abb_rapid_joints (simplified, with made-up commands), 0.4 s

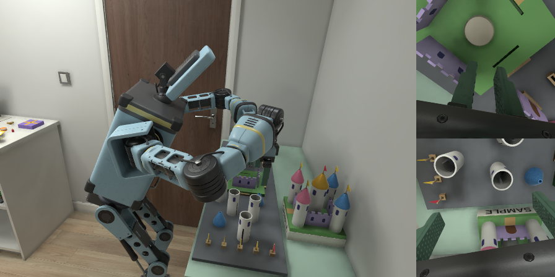R joints 127 53 -78 101 103 -109 52, 479 -291 1112, -1 1 -100, 1 100 1, 110. L joints 125 16 -99 89 -80 84 -86, 506 33 982, 1 0 -100, -38 93 -1, 23. Torso joints 427. Base. Camera 258 -1063 1570, 4 92 -40, 100 -2 5
T_ROB_R: MoveAbsJ [126.6,52.6,-78.4,101.1,102.5,-109.1,52.2], v10, fine, tool0;
T_ROB_R: g_MoveTo 110.0;
T_ROB_L: MoveAbsJ [125.2,16.1,-99.1,89.4,-80.0,83.8,-85.9], v10, fine, tool0;
T_ROB_L: g_MoveTo 22.5;
Set_torso [426.5];
Set_base [0.0,0.0,0.0];

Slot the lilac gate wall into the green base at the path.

T_ROB_R: MoveAbsJ [126.4,52.6,-78.5,101.1,102.4,-109.0,52.1], v10, fine, tool0;
T_ROB_L: MoveAbsJ [127.0,25.9,-102.1,90.7,-79.2,83.2,-67.1], v300, fine, tool0;
Set_torso [427.4];
